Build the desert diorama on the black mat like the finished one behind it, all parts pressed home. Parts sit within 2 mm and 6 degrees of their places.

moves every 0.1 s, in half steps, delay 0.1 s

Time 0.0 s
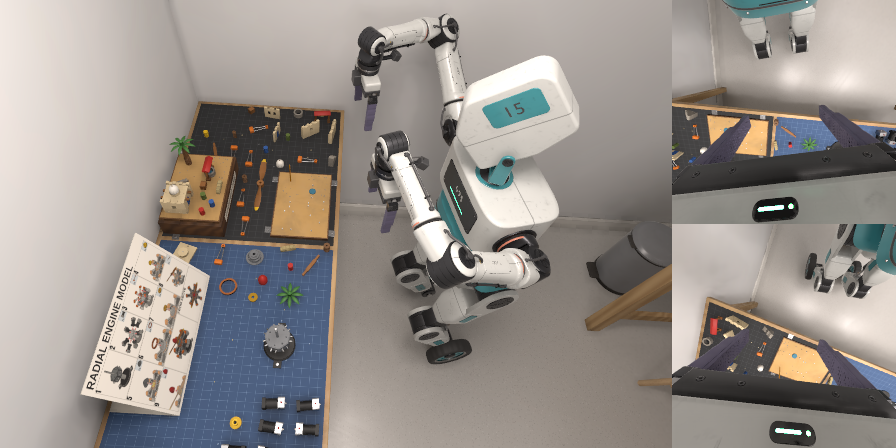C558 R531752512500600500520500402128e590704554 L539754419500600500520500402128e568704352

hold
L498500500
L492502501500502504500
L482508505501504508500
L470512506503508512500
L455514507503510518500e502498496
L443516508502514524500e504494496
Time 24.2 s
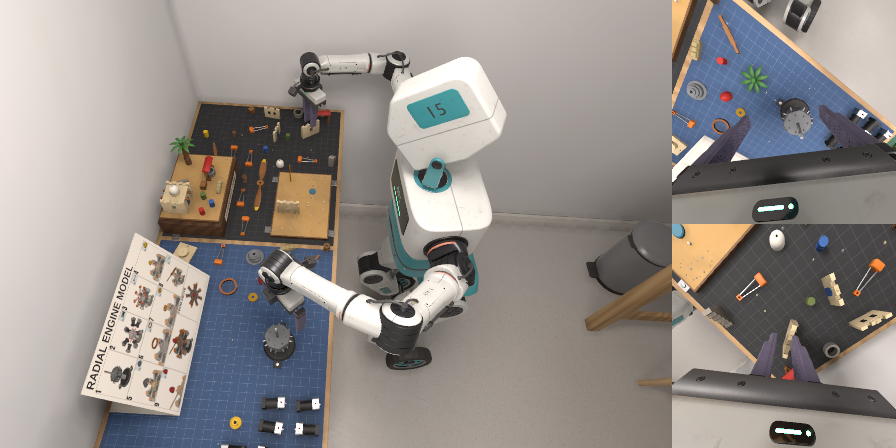C558 R487806555500600500440500580027e561745564 L475787358500600500565500424128e537705318

hold
R500502502
R500502500500500500500
R500500500
hold
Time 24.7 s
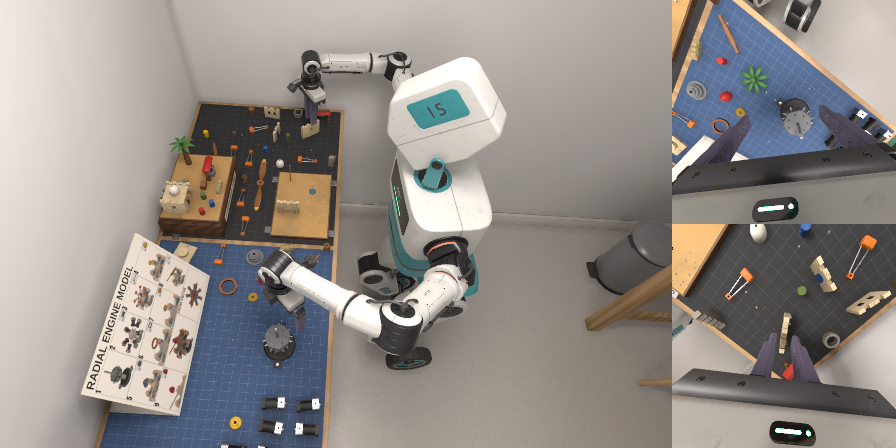C558 R487807558500600500447500585027e562746564 L475787358500600500565500424128e537705318

R500508498
R498518498
R498534500
R498544500
R498544498
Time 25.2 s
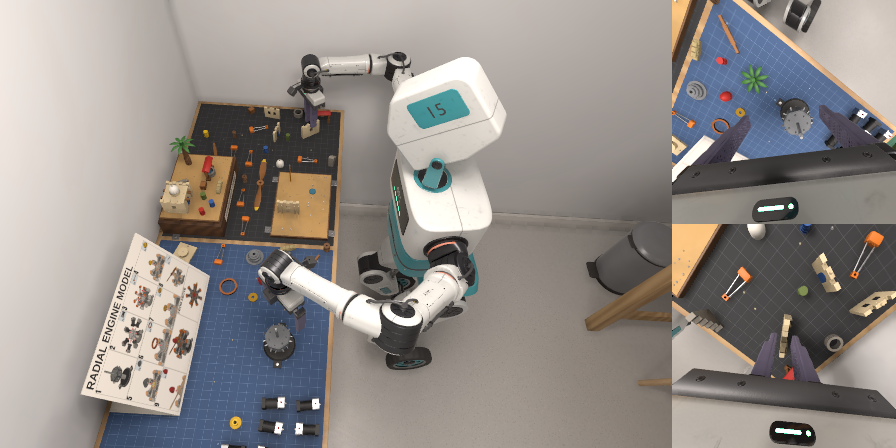C558 R487813558500600500447500585027e562746564 L475787358500600500565500424128e537705318

R498536498
R500526500
R500516500500500500474
hold
hold
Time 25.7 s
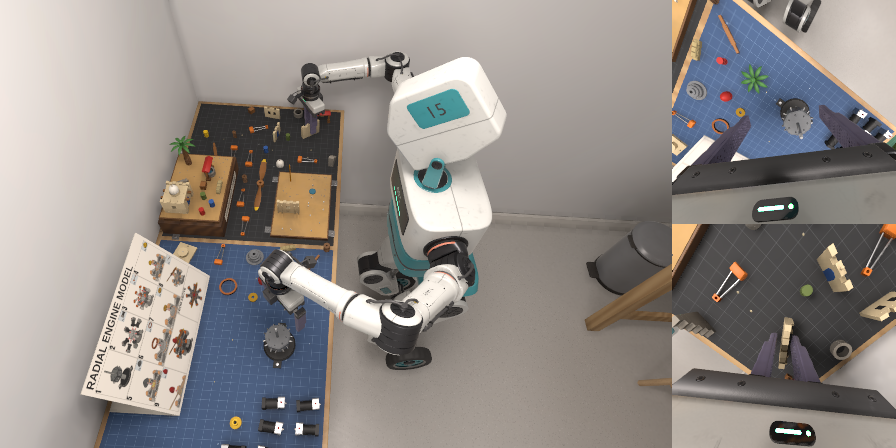C558 R487820558500600500447500585027e561746564 L475787358500600500565500424128e537705318

hold
hold
hold
hold
R500484500
R500464500
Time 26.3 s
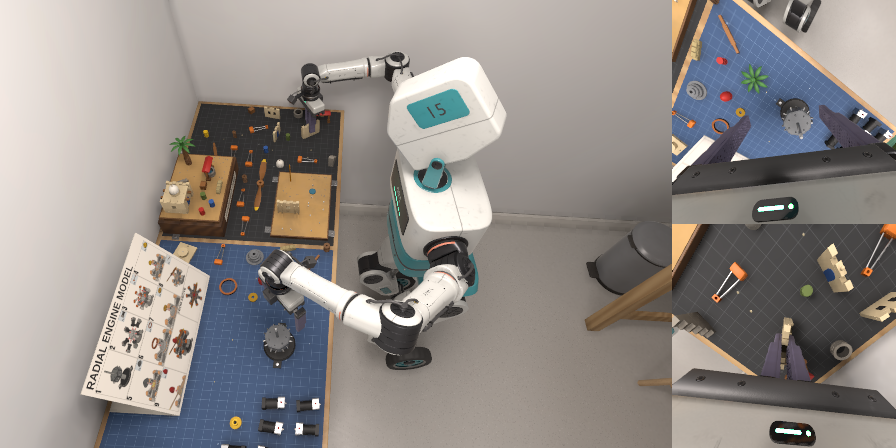C558 R487819558500600500447500585010e562746564 L475787358500600500565500424128e537705318

R503450488
R504442472500504500500
R508444448500508500500
R511452425500512498500
R511460405500514498500
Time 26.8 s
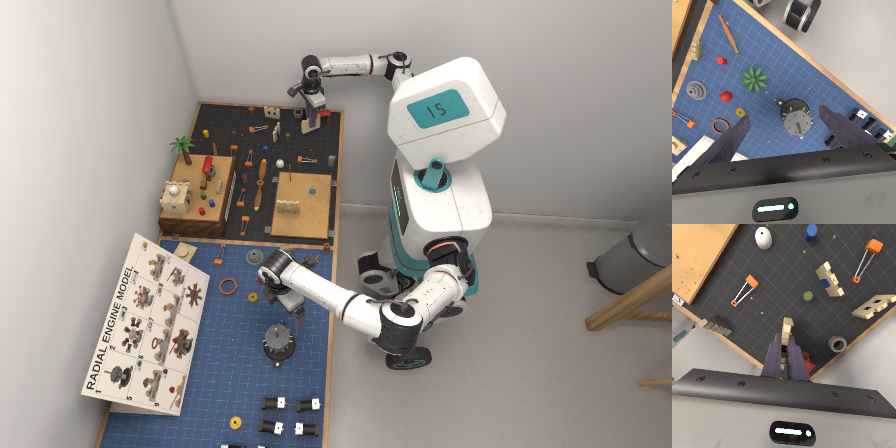C558 R488805550499600501450499587010e561745564 L475787358500600500565500424128e537705318

R509466394498514500500
R506472390498516500500
R502476388498518498500
R500478390498516498500e439472482
R496480391498516500500e435466477
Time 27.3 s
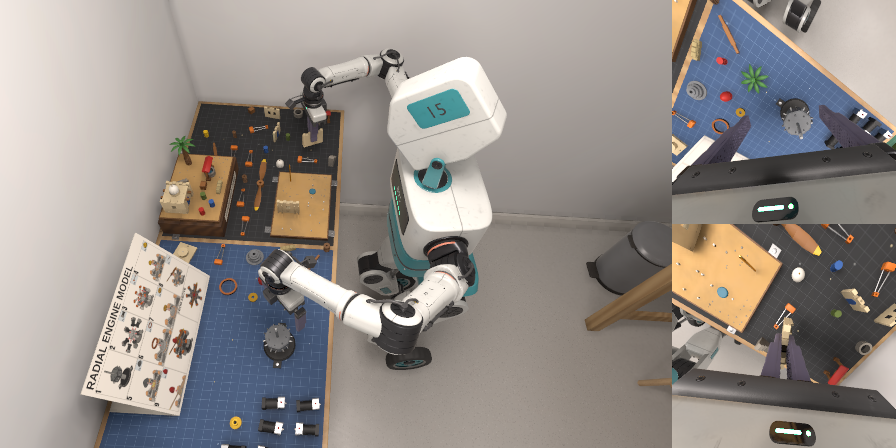C558 R490798524500600501462499593010e553742562 L475787358500600500565500424128e537705318

R492480391498518500500e432464473
R488484391498518500500e422464463
R481486392498516500500e419468454
R479488392498516500500e420468446
R475492394498518500500e422470438
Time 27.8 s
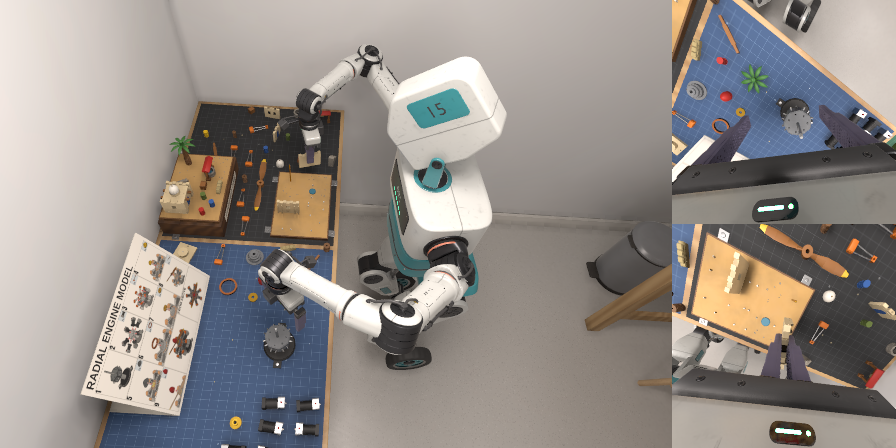C558 R487793491501600501478500598010e528731550 L475787358500600500565500424128e537704318

R471494396500516502500e425472431
R467500395500516502500e427476423
R463506395498516502500e433482419
R461518399498516500500e438492413
R459528405498516500500
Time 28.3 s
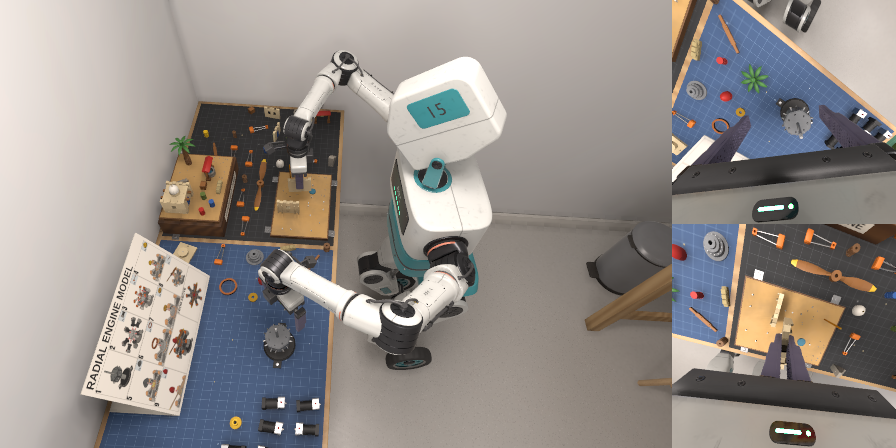C558 R479792465500600501493499600010e511725533 L475787358500600500565500424128e537704318

R462542417498514502500
R466556436500510502500
R475564458500508502500
R484564477
R493550489
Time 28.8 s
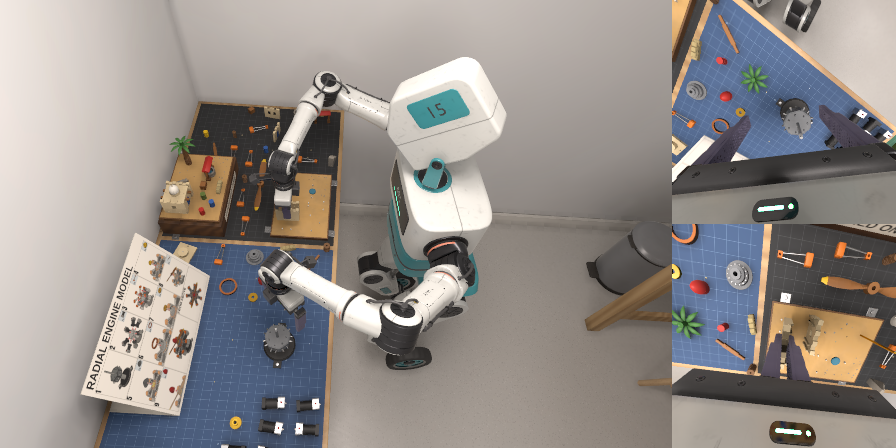C558 R470805445501600501504499600010e500729513 L475787358500600500565500424128e537705318

R498534498
R498518500
R500506502
R500500502
hold
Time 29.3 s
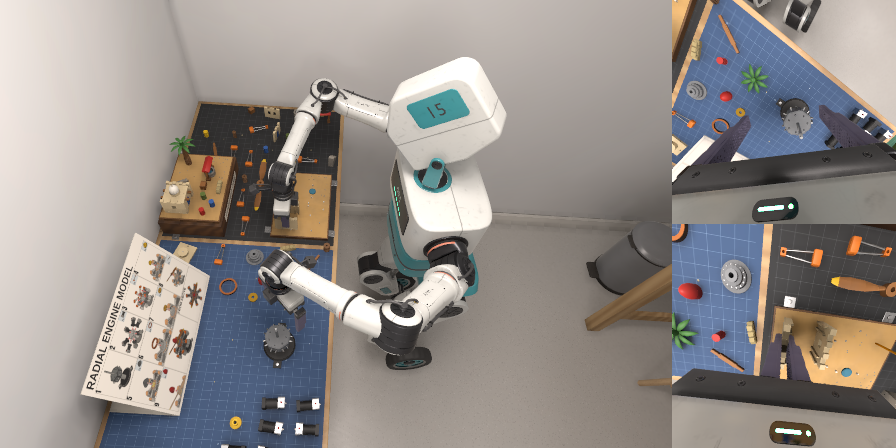C558 R469813443500600500505500600010e498733512 L475787358500600500565500424128e537705318

hold
R500502500
R500506500500502502500
R500510500
R498512500
R500518500
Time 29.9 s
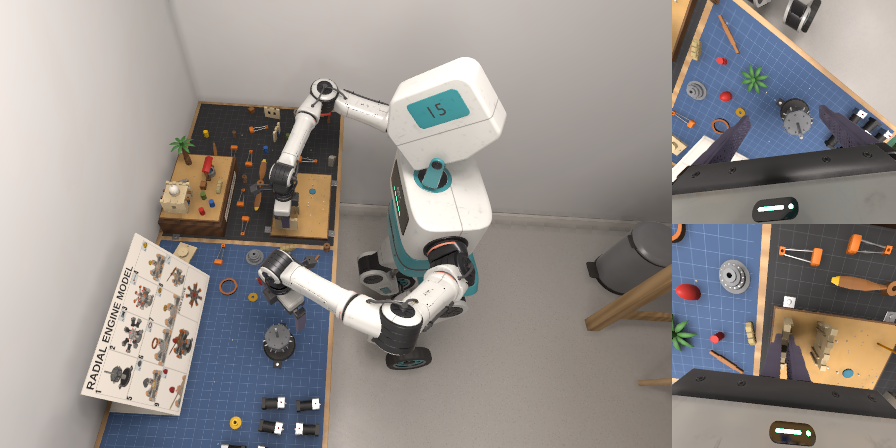C558 R469815443499600500506500600010e498734512 L475787358500600500565500424128e537705318

R500522500
R502528500
R502530500
R502530502
hold
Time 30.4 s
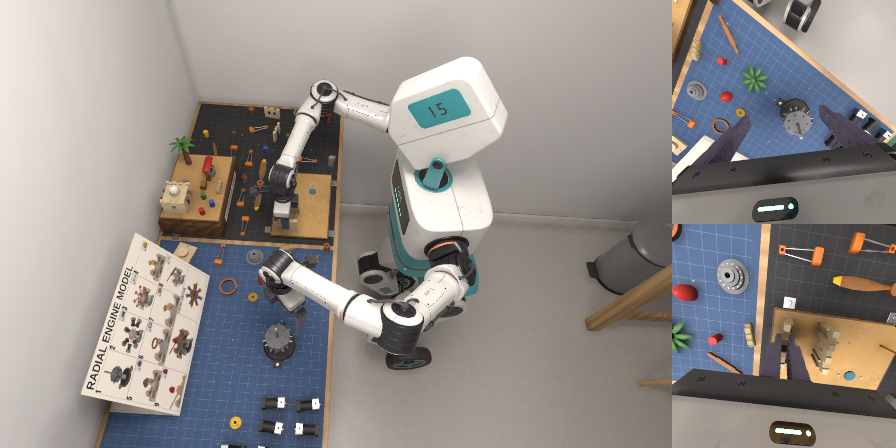C558 R469816443500600500505500600010e498735511 L475787358500600500565500424128e537704318

R502520502
R502508502
R502504500
hold
hold
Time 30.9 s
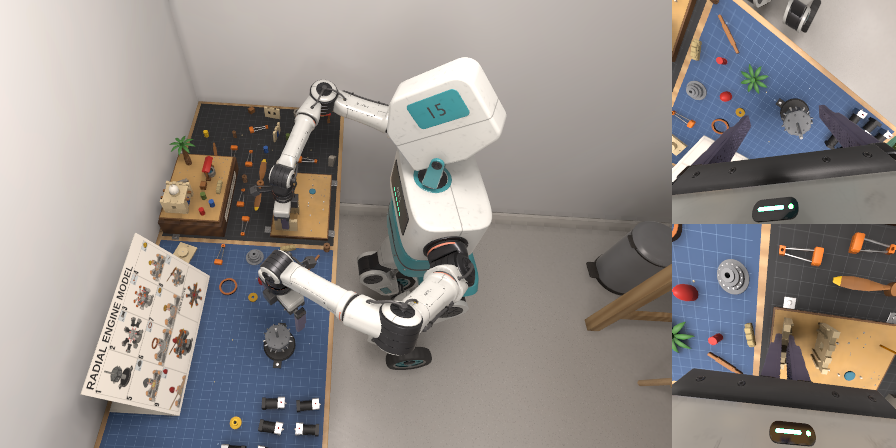C558 R469816443500600500506500600010e498735512 L475788358500600500565500424128e537705318

hold
R500500500
hold
hold
hold
R500500500500500500511
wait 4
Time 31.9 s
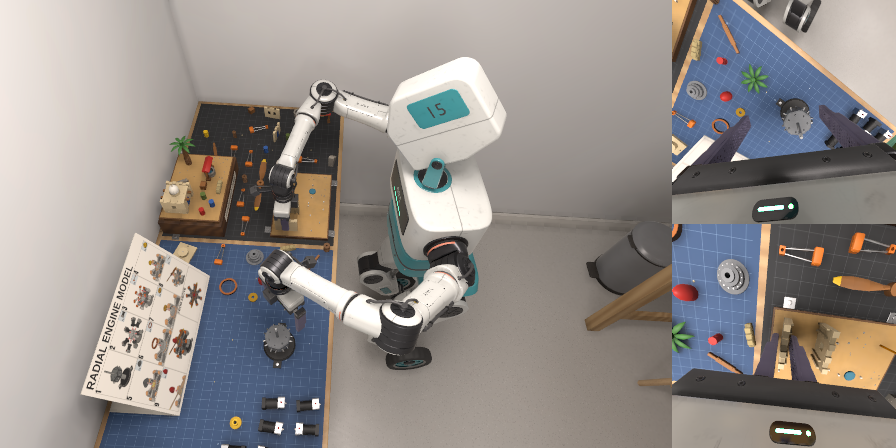C558 R469816443500600500505500600021e498735511 L475787358500600500565500424128e537705318

R500488500
R502468500
R502450500
R500440500
R499442510500496500500
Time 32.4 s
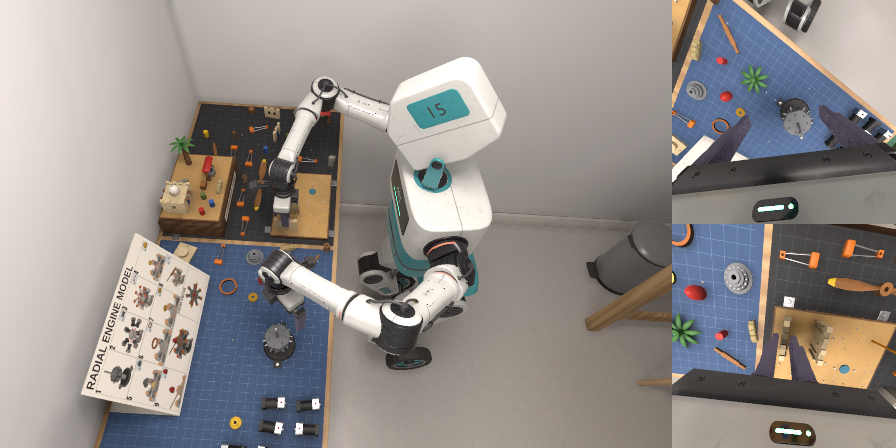C558 R470807443499600500505500600021e499731512 L475787358500600500565500424128e537705318

R496448524500492500504
R495458544500486498500
R489466565500478500500
R488472583500470500500
R487478597502466500500
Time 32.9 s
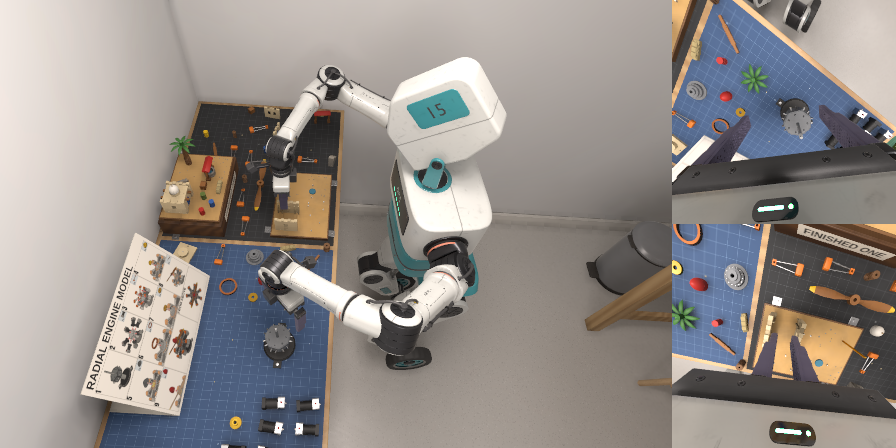C558 R467795457499600500488500599025e505728523 L475787358500600500565500424128e537705318

R487484603502464498500
R485486603500462498500
R485490603500462500500e542506555
R485496605502462500500e543508551
R485502605502462500500e541510545
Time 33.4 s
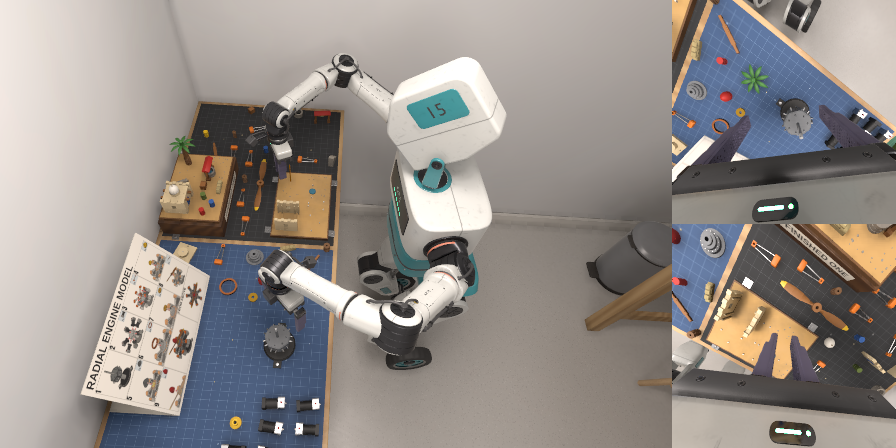C558 R464792483500600499458500591025e514729537 L475788358500600500565500424128e537705318

R485506603502462500500
R487512603502464500500
R487520603500464500500
R485526605500462500500
R485530603502462500500
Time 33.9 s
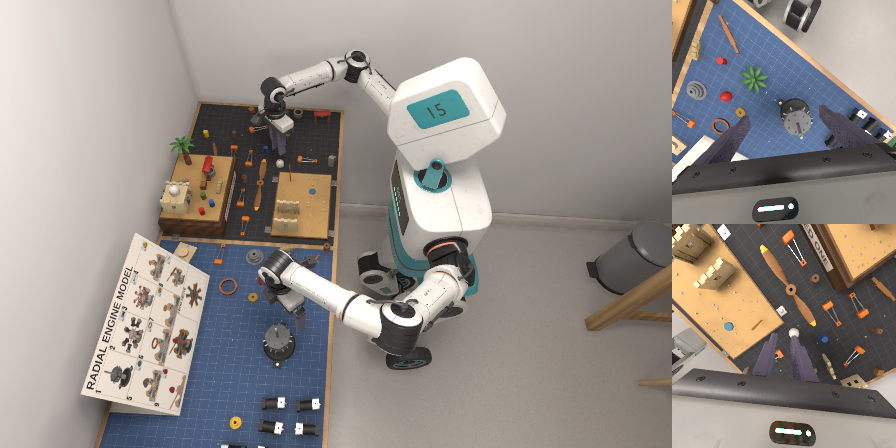C558 R460795511500600499430501571025e524734548 L475787358500600500565500424128e537705318

R485530603502462500500
R485530603502462500500
R485530603502464500500
R485530599502464500500e508508505
R488526587502468502500e500502502
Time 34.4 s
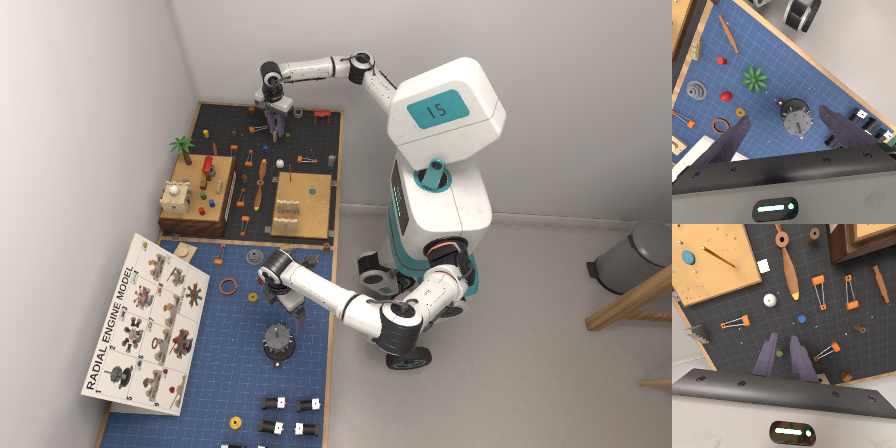C558 R455804542501600500408501540025e529739552 L475787358500600500565500424128e537705318

R491520572500474502500
R493514550500482500500
R494510530502488500500
R497506514
hold
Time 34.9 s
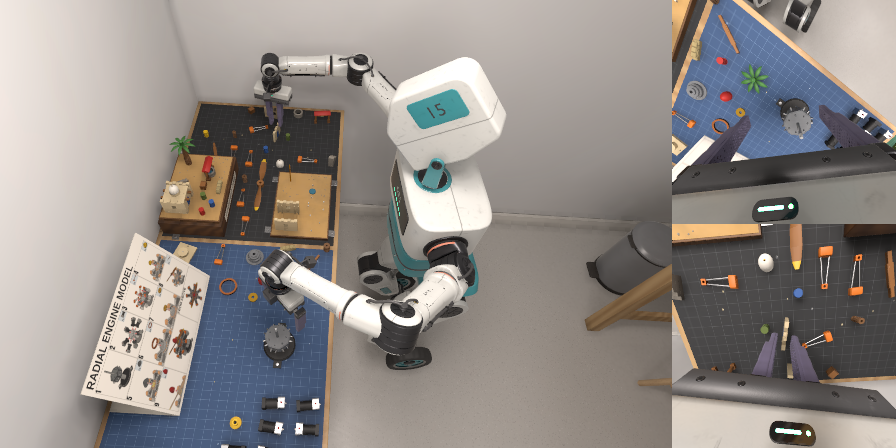C558 R454808554500600500403500526025e529740552 L475787358500600500565500424128e537705318

hold
hold
R498512500500498500500
R498526500
R498544498
R498556498
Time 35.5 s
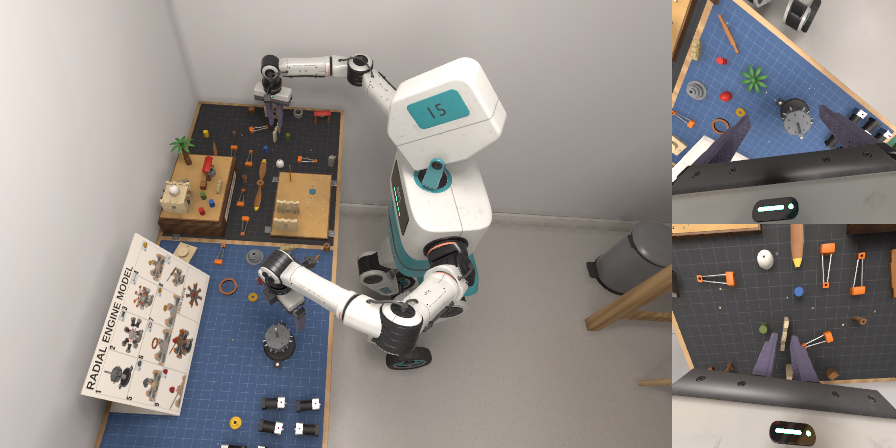C558 R453812554500600500403500525025e528741552 L475787358500600500565500424128e537705318

R498554498
R500542500
R500528500
R500516500500500500476
R500506500
